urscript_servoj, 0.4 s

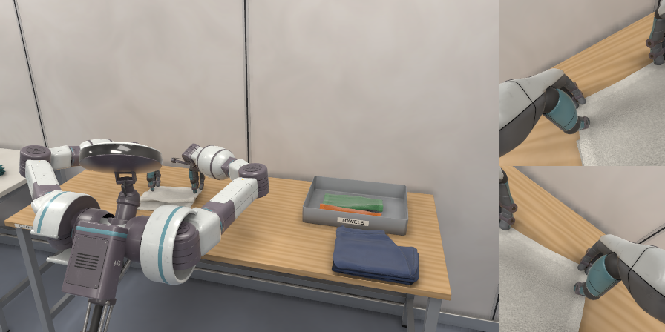R joints 129 16 -94 77 65 -66 62, 923 98 824, -6 4 -100, 99 10 -5, 31, tips 21 33 153, 30 84 155, 6 84 155. L joints -37 127 67 92 72 -53 56, 896 324 824, -3 -7 -100, -99 -13 4, 32, tips 21 -32 153, 30 -85 155, 6 -84 155. Torso joints 253. Base. Camera -904 -743 1799, 88 27 -40, 28 -96 -2
servoj([2.2585, 0.2804, -1.6455, 1.3364, 1.1267, -1.1570, 1.0840]) # right
rq_move(189) # right
set_thumb([0.021, 0.033, 0.153]) # right
set_index([0.030, 0.084, 0.155]) # right
set_middle([0.006, 0.084, 0.155]) # right
servoj([-0.6529, 2.2241, 1.1626, 1.5970, 1.2628, -0.9277, 0.9811]) # left
rq_move(187) # left
set_thumb([0.021, -0.032, 0.153]) # left
set_index([0.030, -0.085, 0.155]) # left
set_middle([0.006, -0.084, 0.155]) # left
set_torso([0.253])
set_base([0.000, 0.000, 0.0000])

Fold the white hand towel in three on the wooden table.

servoj([2.2490, 0.3087, -1.6599, 1.4075, 1.0199, -1.1181, 1.1678]) # right
rq_move(187) # right
set_thumb([0.022, 0.032, 0.153]) # right
set_index([0.030, 0.085, 0.155]) # right
set_middle([0.006, 0.086, 0.155]) # right
servoj([-0.6594, 2.1943, 1.1508, 1.6563, 1.1315, -0.8735, 1.0703]) # left
rq_move(186) # left
set_index([0.030, -0.084, 0.155]) # left
set_middle([0.006, -0.085, 0.155]) # left
set_base([0.000, 0.000, 0.0001])
